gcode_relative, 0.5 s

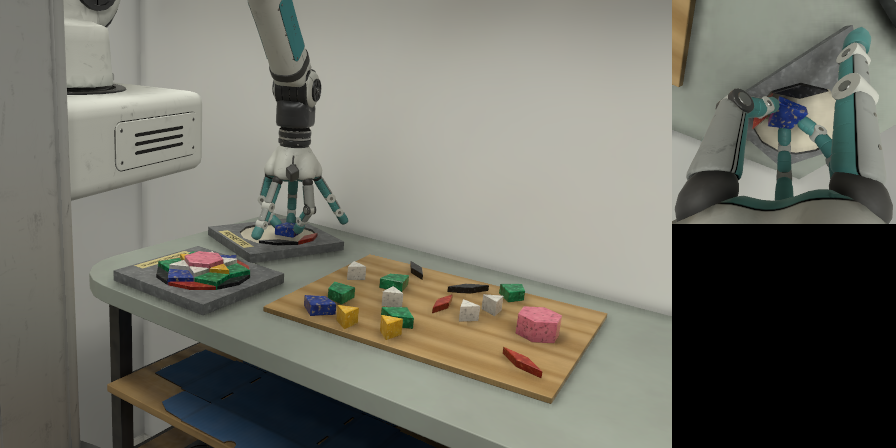R 692 44 54, 0 0 -100, 48 88 0, 31, tips 0 -23 146, 95 -31 143, 16 21 146, -13 18 145, -100 -32 140. Base. Camera -445 -509 416, 89 36 -27, 39 -92 7

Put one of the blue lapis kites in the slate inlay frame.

G91 G1 X-0.3 Y-2.1 Z0.3 A0.0 B0.0 C0.0 S16.7
M100 (thumb) 1.0 1.0 -0.7
M100 (ring) -0.5 1.1 0.5
